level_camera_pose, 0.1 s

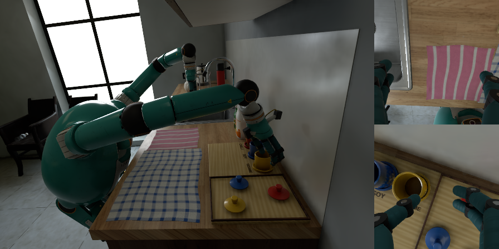R 225 356 568, 35 93 11, 31 0 -95, 48, tips 0 -33 146, 12 32 147, -12 32 147. L 4 262 1051, 0 100 0, -7 0 -100, 126, tips 0 75 145, 12 -74 147, -12 -74 147. Base. Camera 456, -4 37 93, 99 11 0
R556589392535593511531500405048t500500500i500500500m500500500 L501565513500600500493500400126t500500500i500500500m500500500 B500500500

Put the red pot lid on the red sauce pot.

R556590380534594509526500403042t500504499i500497499m500497500
